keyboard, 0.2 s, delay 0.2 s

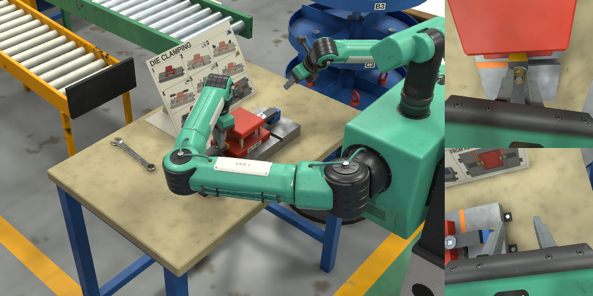R 240 1090 1769, -42 82 39, 70 1 72, 47. L -18 1135 1486, 0 100 0, 56 0 -83, 18. Base. Camera 1245, 0 62 79, 100 1 0

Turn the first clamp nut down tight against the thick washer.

L> e23 x18
